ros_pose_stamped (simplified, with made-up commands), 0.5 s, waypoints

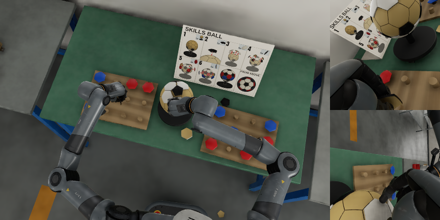R 583 76 1027, 60 10 -79, -39 90 -19, 23, tips 17 19 124, 26 73 125, 6 44 75, -13 40 67. L 607 343 928, 1 1 -100, -64 76 1, 0, tips 17 -39 123, 24 -53 125, 6 -56 125, -14 -42 56. Base. Camera 103 66 2334, 32 4 -95, 13 -99 0
right_pose: {position: {x: 0.5826, y: 0.0761, z: 1.0275}, orientation: {x: -0.221, y: 0.921, z: -0.025, w: 0.319}}
right_gripper: {position: 0.0226}
right_thumb: {thumb_x: 0.0168, thumb_y: 0.0194, thumb_z: 0.1236}
right_index: {index_x: 0.0259, index_y: 0.0735, index_z: 0.1247}
right_middle: {middle_x: 0.0056, middle_y: 0.0436, middle_z: 0.0750}
right_ring: {ring_x: -0.0131, ring_y: 0.0401, ring_z: 0.0668}
left_pose: {position: {x: 0.6071, y: 0.3431, z: 0.9282}, orientation: {x: -0.343, y: 0.939, z: 0.005, w: 0.006}}
left_gripper: {position: 0.0000}
left_thumb: {thumb_x: 0.0166, thumb_y: -0.0392, thumb_z: 0.1230}
left_index: {index_x: 0.0240, index_y: -0.0534, index_z: 0.1246}
left_middle: {middle_x: 0.0056, middle_y: -0.0558, middle_z: 0.1247}
left_ring: {ring_x: -0.0135, ring_y: -0.0423, ring_z: 0.0564}
base: {forward: 0.0000, left: 0.0000, turn_left: 0.000}

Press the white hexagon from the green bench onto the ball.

right_pose: {position: {x: 0.5856, y: 0.0759, z: 1.0230}, orientation: {x: -0.221, y: 0.920, z: -0.025, w: 0.323}}
right_gripper: {position: 0.0224}
right_thumb: {thumb_x: 0.0166, thumb_y: 0.0198, thumb_z: 0.1236}
right_index: {index_x: 0.0258, index_y: 0.0737, index_z: 0.1249}
right_middle: {middle_x: 0.0056, middle_y: 0.0433, middle_z: 0.0750}
right_ring: {ring_x: -0.0134, ring_y: 0.0399, ring_z: 0.0661}
left_pose: {position: {x: 0.6079, y: 0.3433, z: 0.9276}, orientation: {x: -0.343, y: 0.939, z: 0.005, w: 0.005}}
left_gripper: {position: 0.0004}
left_thumb: {thumb_x: 0.0178, thumb_y: -0.0475, thumb_z: 0.1205}
left_index: {index_x: 0.0240, index_y: -0.0484, index_z: 0.1226}
left_middle: {middle_x: 0.0056, middle_y: -0.0537, middle_z: 0.1235}
left_ring: {ring_x: -0.0134, ring_y: -0.0424, ring_z: 0.0563}
